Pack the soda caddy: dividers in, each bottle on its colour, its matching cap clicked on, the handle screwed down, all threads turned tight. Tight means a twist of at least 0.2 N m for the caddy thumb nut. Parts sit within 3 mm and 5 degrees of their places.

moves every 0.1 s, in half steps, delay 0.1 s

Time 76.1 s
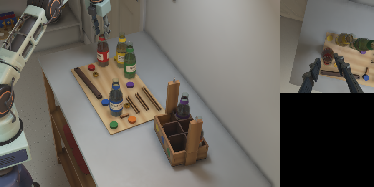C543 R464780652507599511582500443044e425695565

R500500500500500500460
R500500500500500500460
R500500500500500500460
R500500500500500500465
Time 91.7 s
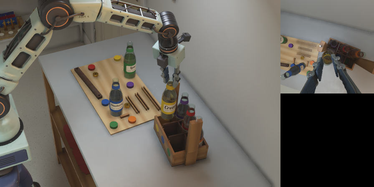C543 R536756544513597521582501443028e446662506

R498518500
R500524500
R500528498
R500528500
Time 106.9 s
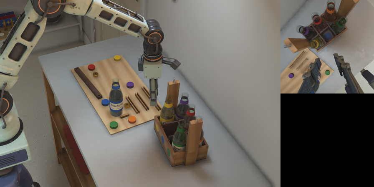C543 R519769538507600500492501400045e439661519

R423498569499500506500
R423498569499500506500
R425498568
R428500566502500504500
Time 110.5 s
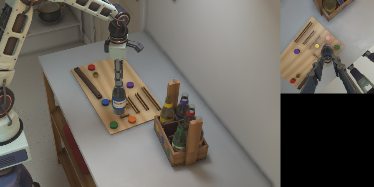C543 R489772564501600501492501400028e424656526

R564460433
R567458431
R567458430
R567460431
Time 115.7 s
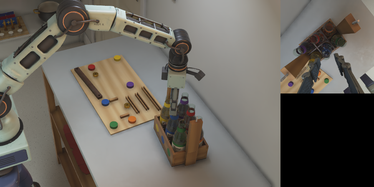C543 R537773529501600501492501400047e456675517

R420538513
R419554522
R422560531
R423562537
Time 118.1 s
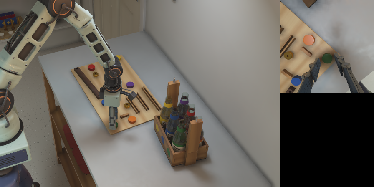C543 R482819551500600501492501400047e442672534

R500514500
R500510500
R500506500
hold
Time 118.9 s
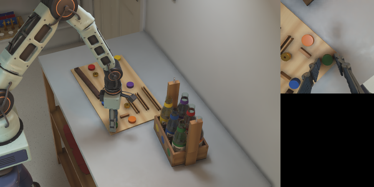C543 R482822551500600501492501400047e443674535

R500500500500500500460
R500500500500500500460
hold
hold
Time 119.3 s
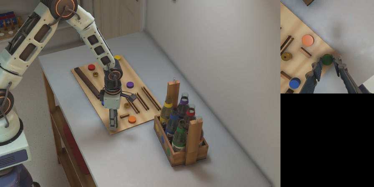C543 R482821551500600501492501400033e443674535

R500490498
R504472498
R515458490
R533454478
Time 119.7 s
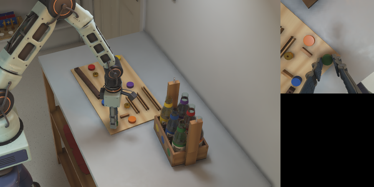C543 R483817550501600501492501400032e442672534

R548448468
R559442459
R566440454
R568438454
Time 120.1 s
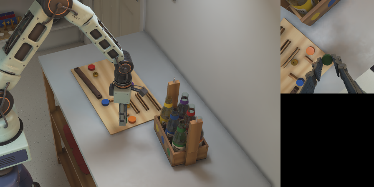C543 R494805543500600501492501400032e441667527

R566440454
R568438454
R568440454
R568440454
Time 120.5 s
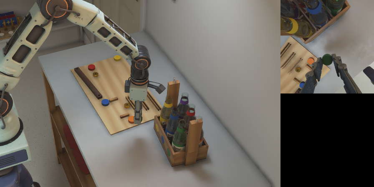C543 R509792533500600501492501400032e443665520

R568440454e516506484
R568438454
R568442458
R570446458498500500500
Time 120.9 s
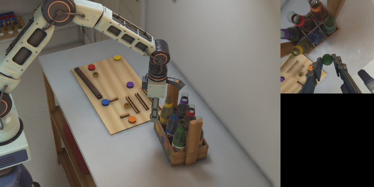C543 R524778522500600501492501400032e446665515

R575456463
R578472469
R571488476
R558498485
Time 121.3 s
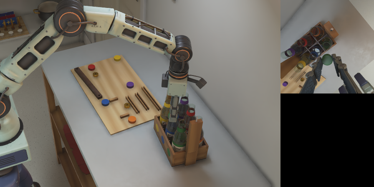C543 R540770515500600500492500400032e455672511

R535504492
R515508496
R502506500
R500504502
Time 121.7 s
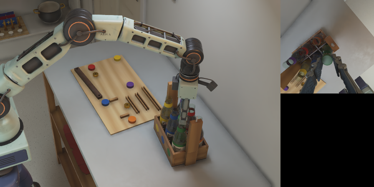C543 R546771513500600500492500400032e461679509

hold
hold
hold
R500506498
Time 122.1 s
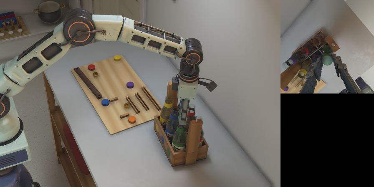C543 R546771513500600500492500400032e461679510

R500512498500500498500
R500516498
R500518500
R498528500
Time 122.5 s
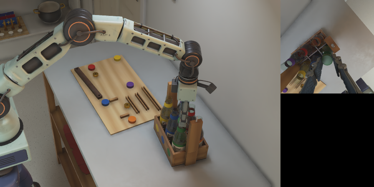C543 R546774513501600501492501400032e461679510

R500532500
R498532500
R498538500
R498534500
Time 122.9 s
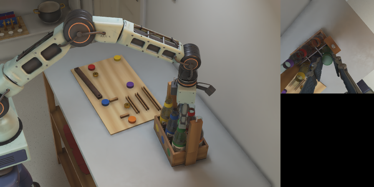C543 R546776513502600501492501400032e462680510

R498526500
R498518500
R498512500
hold
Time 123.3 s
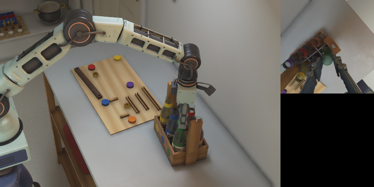C543 R546776513502600501492501400032e462679510

hold
R502502500500500500500
hold
hold
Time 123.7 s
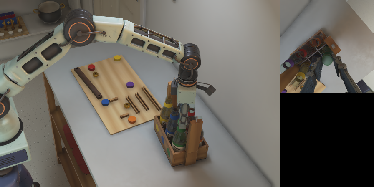C543 R547776513502600501492501400032e462679510

hold
R500500500
hold
hold
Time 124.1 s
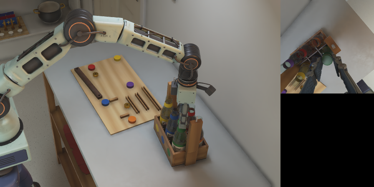C543 R547776513502600501492501400032e462679510

hold
hold
R502500500500500500515
hold
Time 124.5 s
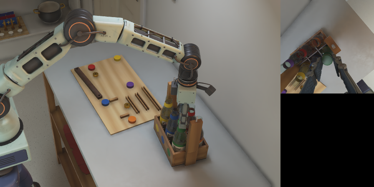C543 R547776513502600501492501400032e461679510

R500500500
hold
hold
hold
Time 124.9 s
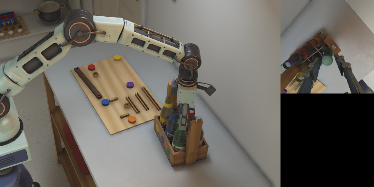C543 R547776513502600501492501400047e462679510

R498490502
R496472503
R482464512
R464472528
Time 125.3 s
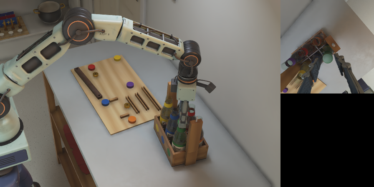C543 R546772514502600501492501400047e461678510

R446488546
R432502560
R428518566
R427532568
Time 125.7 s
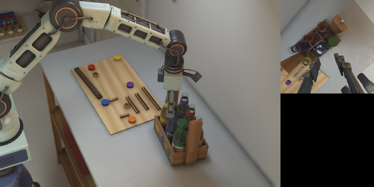C543 R533770524503600501492501400047e452670514

R432540564
R432544564
R434546563500500502500
R434546563
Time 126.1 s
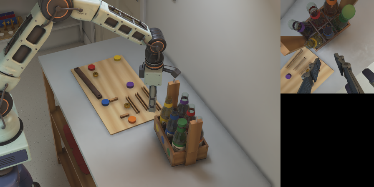C543 R518779539502600501492501400047e444665520

R436548563
R436548565
R434548565
R434548565
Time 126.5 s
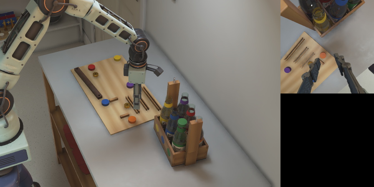C543 R504790552502600500492501400047e439665527

R434548565
R436546565
R434546565
R434546565502500502500
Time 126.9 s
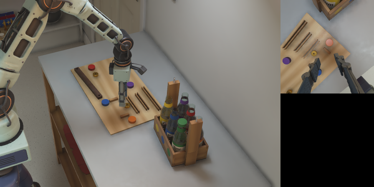C543 R490800567502600500492501400047e435668535

R436546561
R441544557
R447538552
R461528540
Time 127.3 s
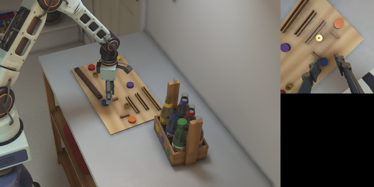C543 R476810580500600501492501400047e431672544

R477518521500500500500
R491510509
R498506502
R500504500
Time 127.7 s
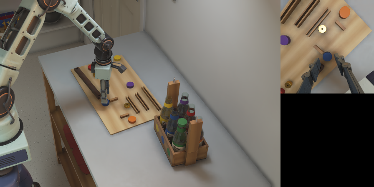C543 R471814584501600501492501400047e428675549

hold
hold
hold
R500512500
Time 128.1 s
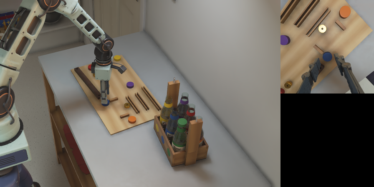C543 R471814584501600501492501400047e429676549

R498524500
R500526500
R500520500
R500516500
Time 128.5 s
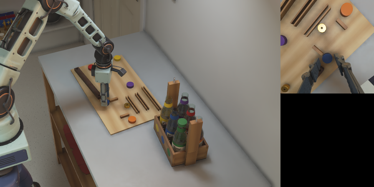C543 R471819584500600501492501400047e430678550

R500514502
R500510500
R500506500
hold
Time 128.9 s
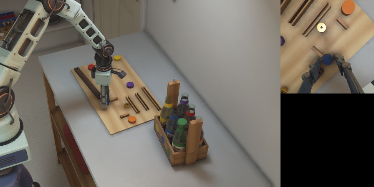C543 R471821584501600501492501400047e431680551

hold
hold
R500500500500500500460
R500500500500500500460
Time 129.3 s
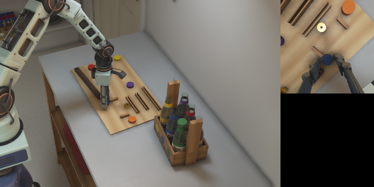C543 R471821584501600501492501400047e431680551

R500500500500500500460
R500500500500500500464
hold
hold
